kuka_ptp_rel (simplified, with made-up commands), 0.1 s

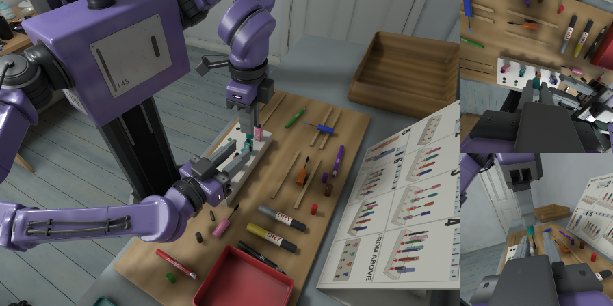R joints 68 54 97 102 7 -49 -89, 494 -28 168, 1 100 0, 100 -1 0, 30. L joints 127 18 64 92 -26 -95 106, 481 28 199, 0 0 -100, 26 -96 0, 16. Torso joints 658. Base. Camera 773 -312 610, -49 46 -74, 74 67 -7

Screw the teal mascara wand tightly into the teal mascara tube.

R: PTP_REL {A1 -0.01, A2 0.07, A3 0.03, A4 0.02, A5 0.05, A6 -0.07, A7 0.00}
L: PTP_REL {A1 2.65, A2 0.75, A3 -2.19, A4 2.67, A5 0.67, A6 2.08, A7 7.72}
L: GRIP(0.0)
